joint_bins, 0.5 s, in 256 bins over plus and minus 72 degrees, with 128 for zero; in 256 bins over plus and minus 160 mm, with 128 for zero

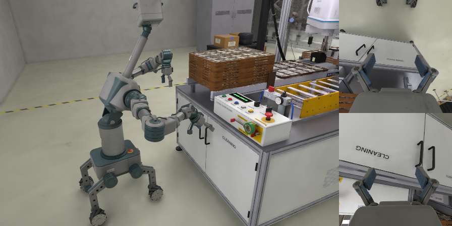R joints 120 105 -94 137 60 -53 25, 500 -430 271, 65 -1 -76, -23 95 -21, 96. L joints 133 13 -64 105 108 -114 98, 453 -6 453, 0 0 -100, 0 100 0, 96. Torso joints 18. Base. Camera -318 -1448 1000, 43 79 -43, 87 -49 -3

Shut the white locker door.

done
